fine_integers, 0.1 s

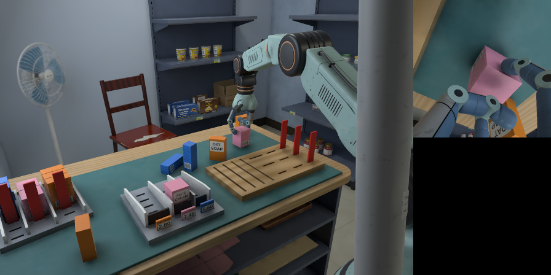R 610 -192 939, 0 0 -100, 100 1 0, 50, tips 0 28 102, 31 17 148, -32 17 148. Base. Camera -195 536 1378, 76 -52 -40, -57 -82 -3
61046,-19156,93881,22023,22314,7,4990,0,2813,10182,3071,1677,14799,-3154,1678,14788,0,0,0

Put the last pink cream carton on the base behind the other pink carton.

61020,-19089,96468,21924,22408,10,3504,0,2819,10175,2594,1648,14702,-2730,1623,14732,-8,-4,0
